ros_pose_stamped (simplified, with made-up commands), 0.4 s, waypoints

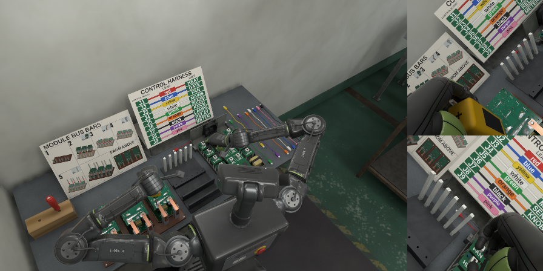R 449 -135 172, 9 4 -100, 90 43 10, 9, tips 17 30 106, 18 64 108, 6 43 74, -10 40 66, -22 39 59. L 328 197 287, 1 -2 -100, -99 10 -1, 35, tips 6 -22 123, 22 -70 126, 6 -73 125, -13 -65 122, -27 -66 109. Base. Camera -271 323 1339, 55 -31 -78, -43 -90 5
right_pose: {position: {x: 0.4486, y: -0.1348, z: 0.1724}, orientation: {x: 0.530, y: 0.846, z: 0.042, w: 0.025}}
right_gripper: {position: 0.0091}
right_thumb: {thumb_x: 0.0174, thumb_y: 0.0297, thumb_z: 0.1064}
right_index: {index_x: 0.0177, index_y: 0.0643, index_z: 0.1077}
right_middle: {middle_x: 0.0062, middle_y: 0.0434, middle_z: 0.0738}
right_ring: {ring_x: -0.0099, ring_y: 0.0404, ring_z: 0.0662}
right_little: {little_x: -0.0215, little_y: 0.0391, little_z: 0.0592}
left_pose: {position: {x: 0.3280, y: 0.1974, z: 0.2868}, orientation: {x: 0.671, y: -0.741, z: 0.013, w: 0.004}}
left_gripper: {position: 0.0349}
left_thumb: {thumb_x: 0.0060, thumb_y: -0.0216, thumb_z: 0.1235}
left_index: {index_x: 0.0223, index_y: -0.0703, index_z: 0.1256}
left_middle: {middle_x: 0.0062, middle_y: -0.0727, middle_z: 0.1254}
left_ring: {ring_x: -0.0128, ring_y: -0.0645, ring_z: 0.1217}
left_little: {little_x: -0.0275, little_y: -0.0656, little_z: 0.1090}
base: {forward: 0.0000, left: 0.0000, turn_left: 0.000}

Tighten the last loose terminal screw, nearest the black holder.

right_pose: {position: {x: 0.4483, y: -0.1350, z: 0.1724}, orientation: {x: 0.530, y: 0.846, z: 0.043, w: 0.025}}
right_gripper: {position: 0.0089}
right_thumb: {thumb_x: 0.0175, thumb_y: 0.0294, thumb_z: 0.1060}
right_index: {index_x: 0.0172, index_y: 0.0637, index_z: 0.1073}
right_middle: {middle_x: 0.0062, middle_y: 0.0435, middle_z: 0.0739}
right_ring: {ring_x: -0.0099, ring_y: 0.0405, ring_z: 0.0664}
right_little: {little_x: -0.0214, little_y: 0.0393, little_z: 0.0585}
left_pose: {position: {x: 0.3283, y: 0.1914, z: 0.3023}, orientation: {x: 0.646, y: -0.763, z: 0.012, w: 0.003}}
left_gripper: {position: 0.0203}
left_thumb: {thumb_x: 0.0200, thumb_y: -0.0626, thumb_z: 0.1075}
left_index: {index_x: 0.0203, index_y: -0.0458, index_z: 0.1174}
left_middle: {middle_x: 0.0050, middle_y: -0.0568, middle_z: 0.1200}
left_ring: {ring_x: -0.0128, ring_y: -0.0636, ring_z: 0.1217}
left_little: {little_x: -0.0275, little_y: -0.0660, little_z: 0.1090}
base: {forward: 0.0000, left: -0.0001, turn_left: 0.000}
